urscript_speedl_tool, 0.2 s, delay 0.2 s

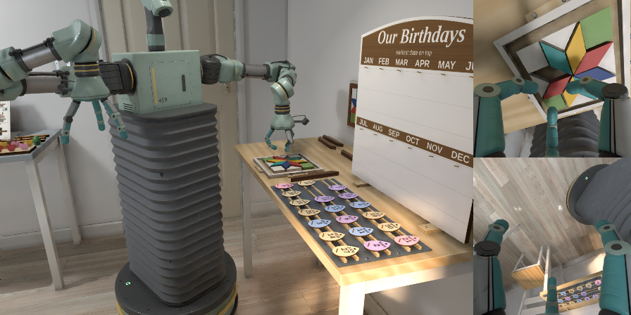R -381 210 901, 0 100 0, 73 0 68, 142, tips 0 -82 147, 71 41 147, -71 41 147. L 173 408 1342, 2 100 1, 34 0 -94, 47, tips 0 32 132, 28 -16 133, -28 -16 133. Base. Camera 468, -1 31 95, 100 4 0

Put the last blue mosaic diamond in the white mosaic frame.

speedl(in_tool([0.001, 0.002, -0.001, 0.00, 0.00, 0.00]), a=5) # right
rq_move(0) # right
set_thumb([0.000, 0.000, 0.000]) # right
set_index([0.000, 0.000, 0.000]) # right
set_middle([0.000, 0.000, 0.000]) # right
speedl(in_tool([0.111, 0.023, -0.004, 0.03, -0.04, -1.27]), a=5) # left
rq_move(170) # left
set_thumb([0.000, 0.000, 0.000]) # left
set_index([0.000, 0.000, 0.000]) # left
set_middle([0.000, 0.000, 0.000]) # left
set_base([0.000, 0.000, 0.00])
